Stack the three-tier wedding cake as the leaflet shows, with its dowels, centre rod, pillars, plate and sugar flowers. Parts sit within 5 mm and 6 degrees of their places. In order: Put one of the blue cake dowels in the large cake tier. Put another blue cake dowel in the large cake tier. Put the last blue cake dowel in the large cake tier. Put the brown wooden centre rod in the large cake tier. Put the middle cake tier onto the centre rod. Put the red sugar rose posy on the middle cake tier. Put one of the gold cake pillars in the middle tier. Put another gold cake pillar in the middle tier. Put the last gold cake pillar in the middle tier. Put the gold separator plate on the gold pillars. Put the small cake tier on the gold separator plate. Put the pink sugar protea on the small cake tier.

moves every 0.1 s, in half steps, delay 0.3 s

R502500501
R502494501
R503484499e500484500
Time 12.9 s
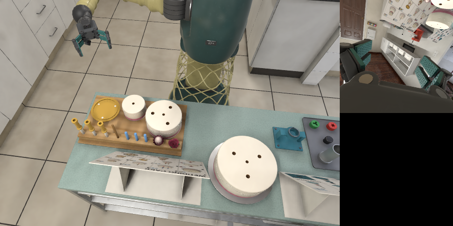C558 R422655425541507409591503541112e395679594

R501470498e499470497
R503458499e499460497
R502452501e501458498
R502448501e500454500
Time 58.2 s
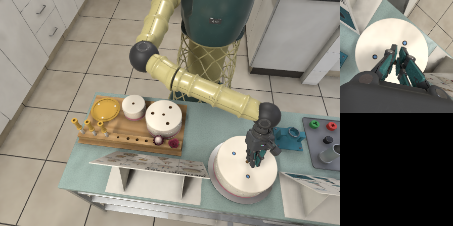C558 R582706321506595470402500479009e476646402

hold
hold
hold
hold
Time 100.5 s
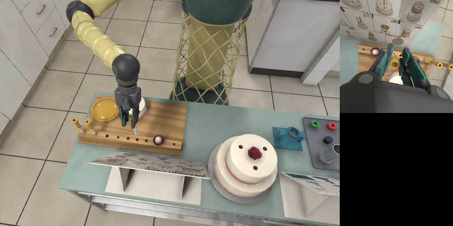C558 R461682352493595471403500524024e400646469

R602472479500488500500e551502434
R602472479500488500500e556500433
R604470480501490498500e560498433
R604470480501490498500e562496434
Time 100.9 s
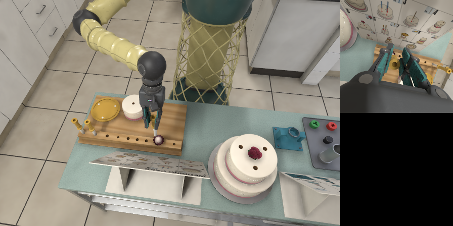C558 R486675347495595470401500515024e410647454

R604470480500490500500e563494436
R603470482500490500500e557470436
R604470480498490499500e551454438
R602470479498488499500e559464441
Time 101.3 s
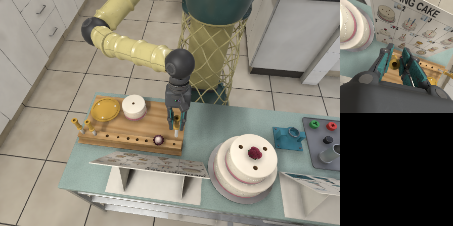C558 R509668343498596471400500507024e422647439

R602470481500488500500e568480445
R602470481500490500500e574484447
R602472479498490499500e577484450
R604470480498490499500e578480453
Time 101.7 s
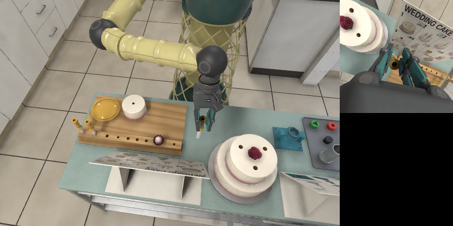C558 R529663339500595470400500500024e436640426

R604468480498490499500e581482456
R602470479498488499500e582480459
R602470479498488499500e581474462
R603470482498490499500e584474466
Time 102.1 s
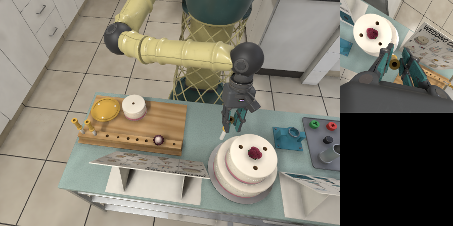C558 R554656334502595470400500492024e453636414

R603472482498490499500e587476469
R602486481498488499500e587480473
R595502481498488499500e580490481
R565528486496488499500e550510493
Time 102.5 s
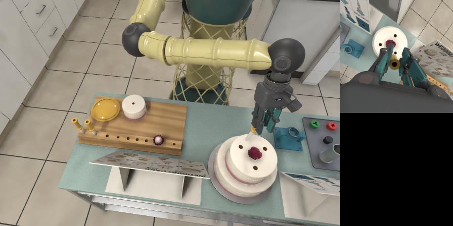C558 R573650330504595470401500484024e471630406

R532548495496490499500e519522501
R507538498e500520504
hold
R499500502
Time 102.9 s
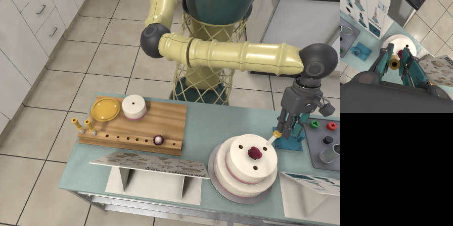C558 R594652326507595470403499475024e488628402

hold
hold
hold
R497500501
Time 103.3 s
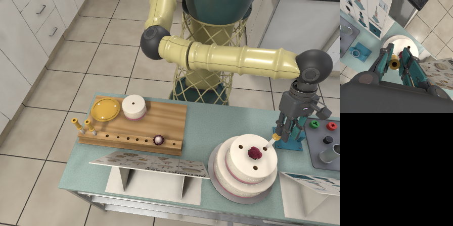C558 R594656326508595469404500474024e488631402

R497500501
hold
R498500499
hold
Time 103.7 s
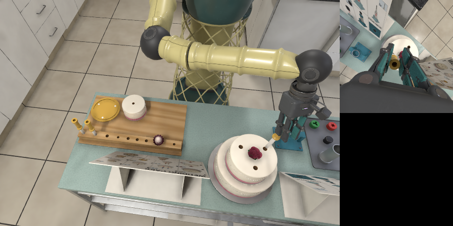C558 R594656326508595469404500474024e488631402

hold
R500508500
R500516500
R500520500
R500520500
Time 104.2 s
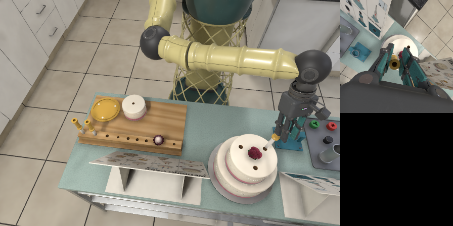C558 R593656326508595469404500474024e488631402

R500530500
R500540500e500526506
R500552500e501534509
R499560502e499530508
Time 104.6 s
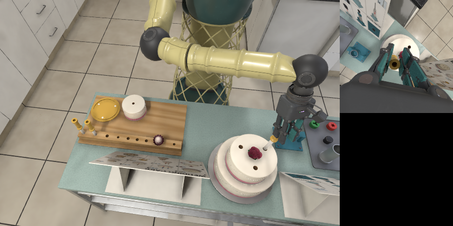C558 R593660326508595469404500474024e487633403

R499558502500500500500e496528509
R497554501e499528508
R499544502e500520506
R499528502e500512504
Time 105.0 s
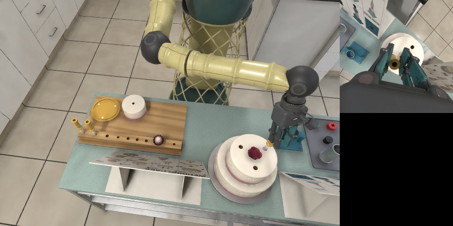C558 R593669326508595469404500474024e487639404

R499514502
hold
hold
R498498499502500501520
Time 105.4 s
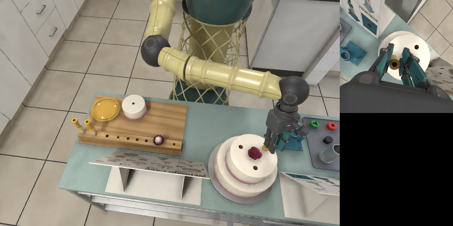C558 R593680326509595469404500474024e487643406

hold
R500498500
hold
hold
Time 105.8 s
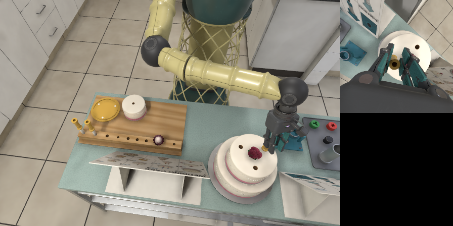C558 R593681326509595469404500474024e487644406

hold
hold
hold
hold
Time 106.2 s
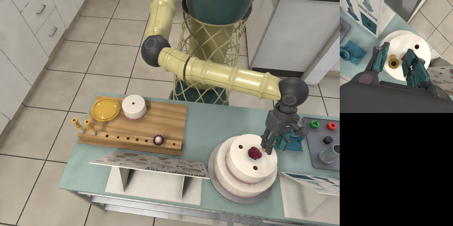C558 R593681326508595470404500474044e487643406

R502500501
R504500501
hold
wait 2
R498478499496502500500
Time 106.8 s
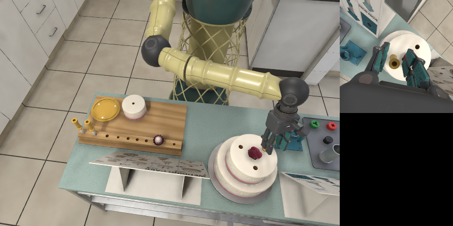C558 R593681326508595470404500474044e487643406

R496456499489506500500
R491448501482514502500e484486498
R481458504476520501500
R466472504470520499500
R452486507468520499500
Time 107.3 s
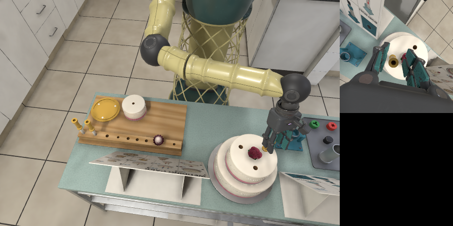C558 R593676326508594466403499476044e486641405

R440500511468518499500e438520523
R431506512469516497500e430528531
R427510513468514494500e422528536
R422512513466512493500e418530541
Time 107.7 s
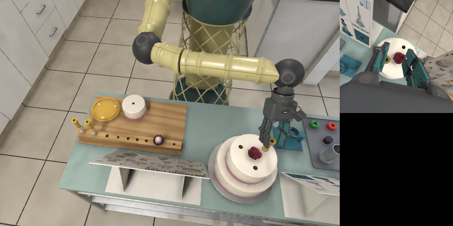C558 R588670327502586449401496489044e477641407

R417512515467510492500e412534550
R414512516467506492500e409534559
R408514516466502489500e402534572
R403516518465500486500e393534583
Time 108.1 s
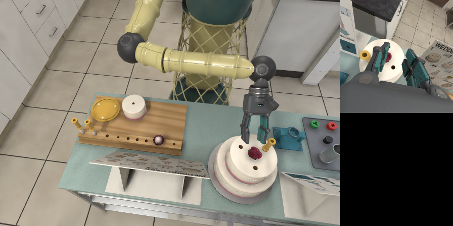C558 R573671329498571430400499502044e460647415

R398516519467494485500e391528593
R397516518471490487500e392522602
R394516519477488487500e395512607
R396516520481484488500e398502611
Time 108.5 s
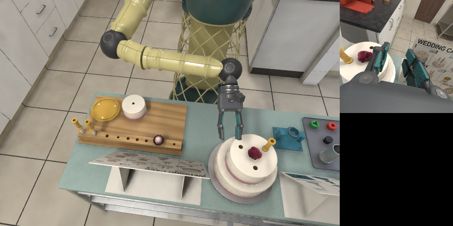C558 R550674333501549413401510504044e439654430

R394516519485482488500e404490611
R393516521489480489500e409478609
R393518521495478490500e418466601
R394518519503478493500e426454594
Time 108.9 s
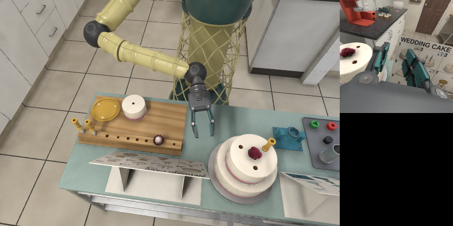C558 R528677338513532406402519493044e416657452

R394516519508480495500
R394516519512482496500
R394518519516484498500e448414557
R396516520520486499500e458414548
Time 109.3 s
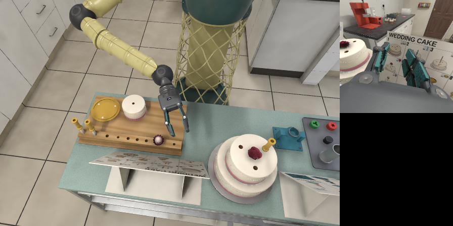C558 R505681342529527408406526478044e399650474

R410514517522492500500e468420533
R431510512519496501500e480428514
R439510509518496503500e486428503
R441508509518498505500e486420503
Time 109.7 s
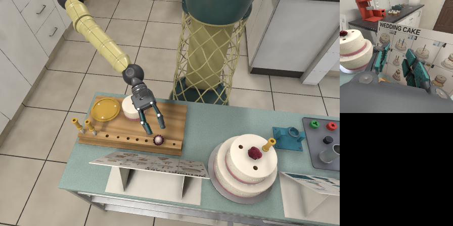C558 R485684346539535415409530470044e387633487

R442508512519500505500e489422500
R440508511519500505500e495428496
R442510512519502505500e498434495
R433510513523504507500
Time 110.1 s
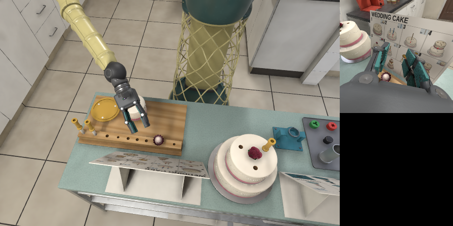C558 R470687349542546422410533471044e384618490

R425514516529508509500e496458505
R413510516532512510500
R410516521532514510500
R414512518530516511500
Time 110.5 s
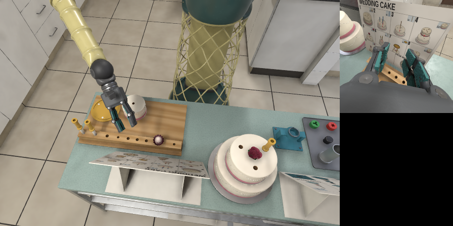C558 R455690353539559429408534478044e382603489

R416514517531518514500
R419512516528520515500
R419512516528522517500
R421514515525524518500
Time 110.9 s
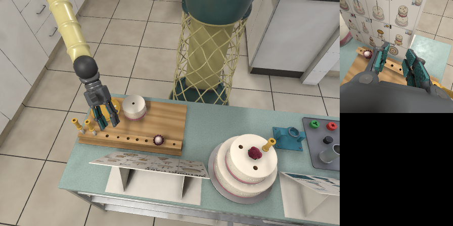C558 R435693357527576441405530495044e381599493

R427514513523526517500e505492482
R437522512521528519500
R455536511520528521500
R474546505517524517500
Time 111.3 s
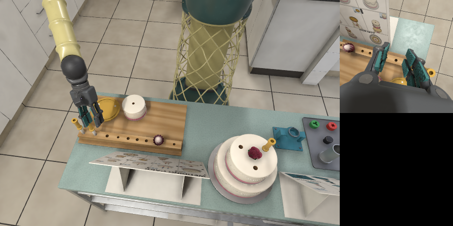C558 R418695360510589455403519515044e382595492

R489546500510516512500
R498534499503508508500
R499516502
hold
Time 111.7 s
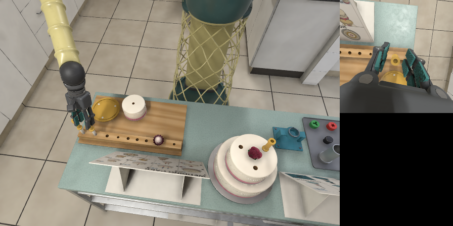C558 R407703363492594468407504535044e384595485

hold
hold
hold
R503498499502500501460
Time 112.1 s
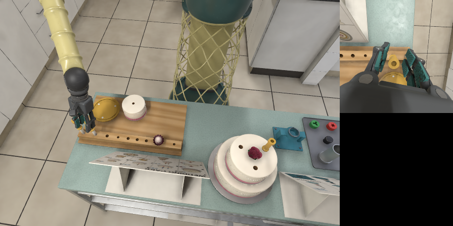C558 R406708363488595470408500539044e385595482

R502498501502500501460
R502500501500500500462
hold
hold
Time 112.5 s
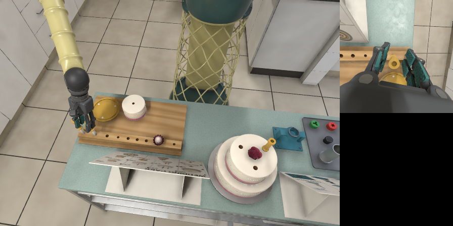C558 R406708362487595470408500539038e385595481

hold
R501474498
R503448499
R511430498500498500500
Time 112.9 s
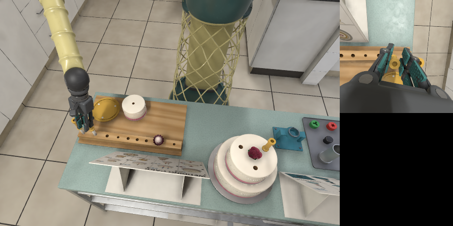C558 R407707363487595470408500539024e385595481

R527428497500496500500
R559442492502494501500
R590460489503492499500e509488476
R604470486502492501500
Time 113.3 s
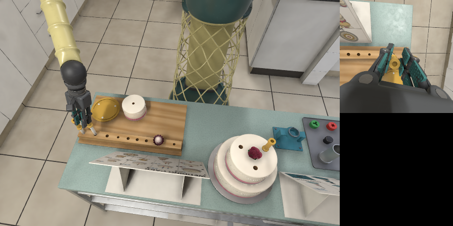C558 R408696362488595470407500538024e385592484

R606474485500492500500
R608472488501490498500
R606472487501490498500
R606474487500492500500
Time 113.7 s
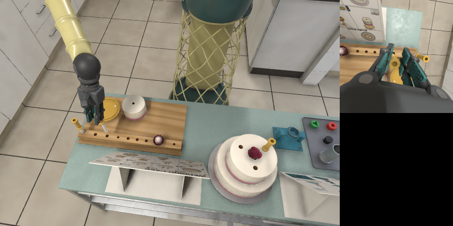C558 R427688360489595470405499533024e386588480

R606474487500492500500e528486451
R606472487501490498500e530490449
R606472487501492498500e537484443
R606472487500492500500e540482440
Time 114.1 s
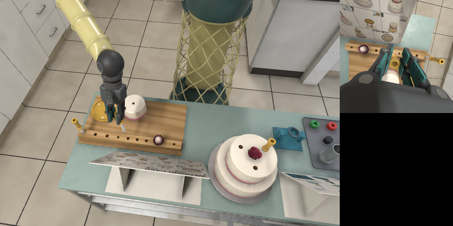C558 R447683358491595470404499527024e392583469

R608474488500490500500
R606474487501490498500
R606472487501492498500
R606472487500492500500e553486439
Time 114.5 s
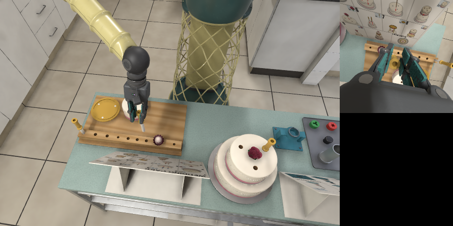C558 R469677355493595469402500521024e399580457

R606474487500490500500
R605474489500490500500
R606472487500492500500
R604474486500492500500e561488446
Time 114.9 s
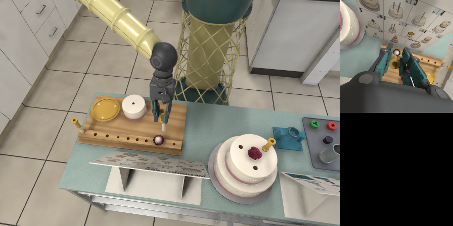C558 R495671352495595469401500513024e410576444

R604474486501492498500
R603474482501492498500
R603474477498490499500
R601474470498490499500e572494453
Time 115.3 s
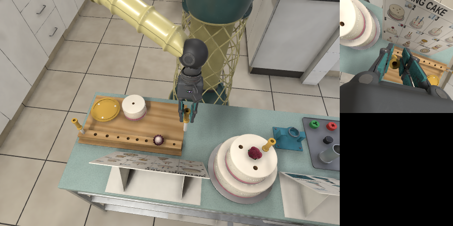C558 R518665349497595469400499507024e424572432

R599472461498490499500e576498452
R593476452500490500500e577502455
R590476444498490499500
R586476437498492499500
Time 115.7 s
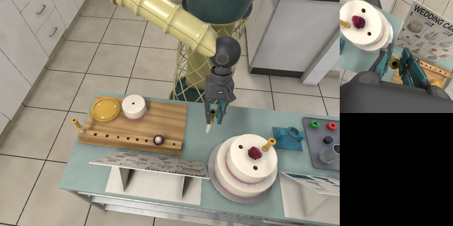C558 R540659343500595469400500500024e439569421

R580474430498492499500
R574478425498490499500
R569480420496490499500
R566484418496492499500
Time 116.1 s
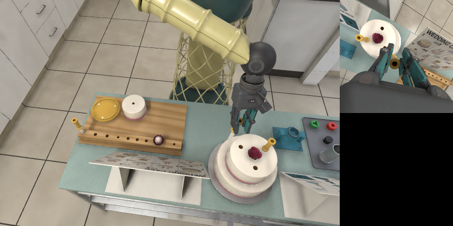C558 R560654331502595470400500493024e458570411

R562492421496492500500
R546516443496492500500
R526538467498492499500
R506530485
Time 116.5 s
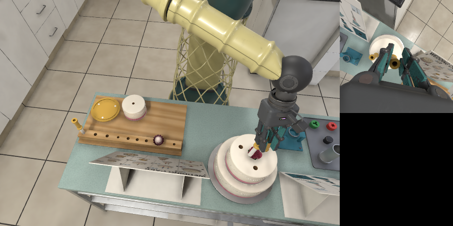C558 R573651316504595470401500487024e476573404

R498510495498498499500
hold
R501498503
hold
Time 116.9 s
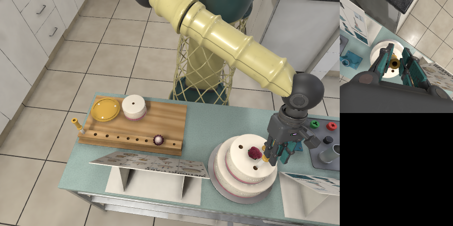C558 R580656307506595469402500482024e486579401

hold
R498500499
hold
R500500500
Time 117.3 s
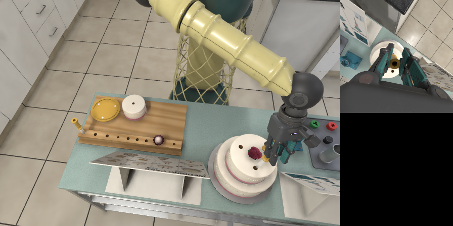C558 R580656307506595469402500482024e486579401

hold
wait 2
R499508502
R499518502
R500526500
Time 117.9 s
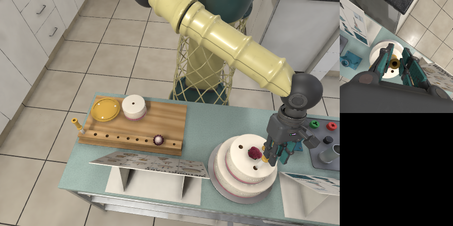C558 R580656307506595469402500482024e486579401

R501532498
R500548500
R502564501
R500570500
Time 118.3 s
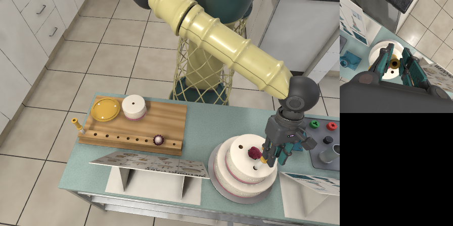C558 R580660307506595469402500482024e486581401

R501566498
R500552500
R500536500
R500516500
